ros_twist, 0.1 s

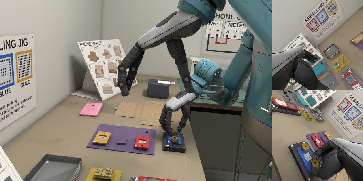R 382 -41 38, 0 1 -100, 95 31 0, 19, tips 11 29 123, 25 61 125, 6 63 126. L 476 282 260, -8 0 -100, -100 0 8, 96, tips 15 12 123, 21 -106 124, 4 -106 125. Base. Camera 511 730 374, 1 -96 -26, -100 -3 7

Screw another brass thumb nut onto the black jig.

right_twist: {linear: {x: 0.000, y: 0.000, z: 0.000}, angular: {x: 0.00, y: 0.00, z: 0.00}}
right_gripper: {position: 0.022}
right_thumb: {thumb_x: -0.002, thumb_y: -0.017, thumb_z: 0.002}
right_index: {index_x: 0.000, index_y: 0.000, index_z: 0.000}
right_middle: {middle_x: 0.000, middle_y: 0.017, middle_z: 0.002}
left_twist: {linear: {x: 0.000, y: 0.000, z: 0.000}, angular: {x: 0.00, y: 0.00, z: 0.00}}
left_gripper: {position: 0.096}
left_thumb: {thumb_x: 0.000, thumb_y: 0.000, thumb_z: 0.000}
left_index: {index_x: 0.000, index_y: 0.000, index_z: 0.000}
left_middle: {middle_x: 0.000, middle_y: 0.000, middle_z: 0.000}
cmd_vel: {linear: {x: 0.000, y: 0.000}, angular: {z: 0.00}}
